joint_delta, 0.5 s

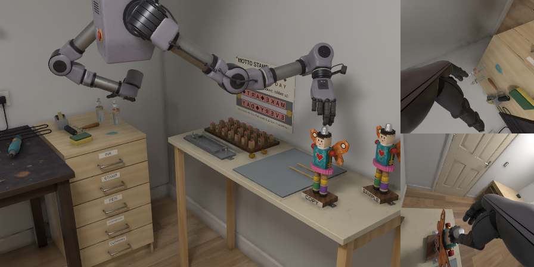R joints 48 3 53 -34 -111 101, 589 -404 1106, 0 1 -100, -39 -92 -1, 29, tips 14 25 124, 22 69 125, 5 70 125, -11 40 66, -27 38 59. L joints -55 15 122 -48 -92 32, 23 484 1012, -69 59 -42, -71 -66 24, 96, tips 15 12 123, 26 -105 124, 5 -106 125, -16 -106 122, -40 -102 103. Torso joints 788. Base. Camera -281 -1641 1643, 30 88 -37, 94 -33 -3

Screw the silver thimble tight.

R435498617483553339501t500500500i500500500m500500500r500500500l500500500
